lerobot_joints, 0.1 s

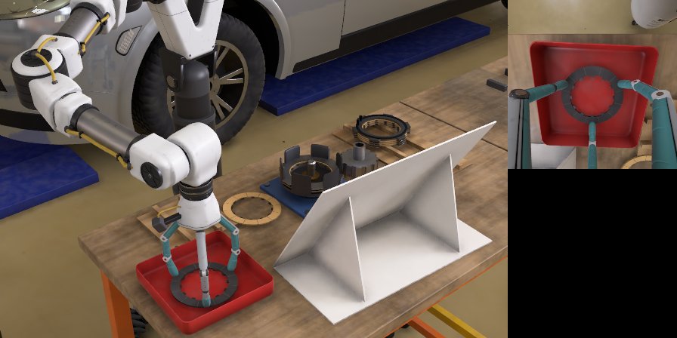R joints 69 64 -75 71 -98 82 45, 560 -462 17, 0 0 -100, -79 61 0, 113, tips 0 -62 199, 54 33 200, -54 32 200. Torso joints 401. Base. Camera 1372 -1108 906, -61 59 -53, 71 71 -3
{"j1.pos": 69.2, "j2.pos": 63.5, "j3.pos": -75.3, "j4.pos": 71.0, "j5.pos": -97.6, "j6.pos": 82.2, "j7.pos": 44.6, "grip.pos": 64, "thumb_x.pos": 0.0, "thumb_y.pos": -61.7, "thumb_z.pos": 199.0, "index_x.pos": 54.5, "index_y.pos": 32.6, "index_z.pos": 199.5, "middle_x.pos": -54.4, "middle_y.pos": 31.6, "middle_z.pos": 199.6, "t1.pos": 401.1, "forward.pos": 0.0, "left.pos": 0.0, "turn_left.pos": 0.0}

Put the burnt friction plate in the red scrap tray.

{"j1.pos": 69.2, "j2.pos": 63.7, "j3.pos": -75.3, "j4.pos": 71.6, "j5.pos": -97.9, "j6.pos": 82.1, "j7.pos": 45.0, "grip.pos": 64, "thumb_x.pos": 0.0, "thumb_y.pos": -64.7, "thumb_z.pos": 200.0, "index_x.pos": 56.5, "index_y.pos": 32.6, "index_z.pos": 199.5, "middle_x.pos": -56.4, "middle_y.pos": 32.7, "middle_z.pos": 199.6, "t1.pos": 401.0, "forward.pos": 0.0, "left.pos": 0.0, "turn_left.pos": 0.0}
